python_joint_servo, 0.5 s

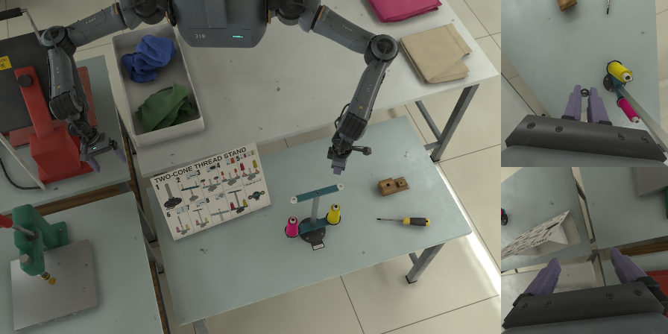R joints 60 71 -61 99 -75 1 -80, 484 -388 343, 17 28 -94, 27 -94 -23, 94. L joints 58 69 -72 96 -78 -13 12, 426 437 250, 1 0 -100, 98 -21 1, 16. Torso joints 547. Base. Camera 1384 242 1899, -50 -7 -86, -6 100 -4
right.servo_j([1.040, 1.242, -1.070, 1.722, -1.312, 0.026, -1.399])
right.gripper.move(0.094)
left.servo_j([1.006, 1.202, -1.264, 1.684, -1.362, -0.220, 0.215])
left.gripper.move(0.016)
torso.move(0.547)
base.move(0.000, 0.000, 0.000)

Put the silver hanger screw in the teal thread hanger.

right.servo_j([1.036, 1.242, -1.072, 1.720, -1.307, 0.024, -1.401])
left.servo_j([1.467, 1.041, -1.591, 1.619, -1.462, -0.058, 0.737])
left.gripper.move(0.013)
torso.move(0.549)
